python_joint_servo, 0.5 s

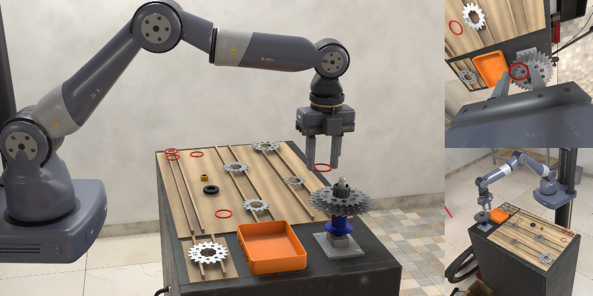R joints 0 56 41 0 84 76, 673 2 178, -1 0 -100, 97 25 -1, 42. Torso joints 583. Base. Camera 508 -1065 624, -4 93 -36, 100 4 -1
arm.servo_j([-0.003, 0.969, 0.714, 0.000, 1.469, 1.318])
arm.gripper.move(0.042)
torso.move(0.583)
base.move(0.000, 0.000, 0.000)

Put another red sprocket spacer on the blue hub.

arm.servo_j([0.056, 1.122, 0.448, -0.003, 1.577, 1.260])
arm.gripper.move(0.032)
